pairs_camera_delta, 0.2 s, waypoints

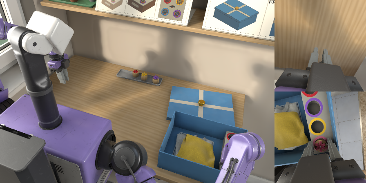R 328 270 860, 11 55 83, 93 24 -28, 43. L -358 -59 1204, 7 78 62, -36 60 -71, 16. Base. Camera 841, 1 -77 -64

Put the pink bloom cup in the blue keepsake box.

R: position x=+0 y=+1 z=+1 grip=+6 | L: position x=+0 y=+0 z=+0 | base forward=+0 left=+0 turn_left=+0.0
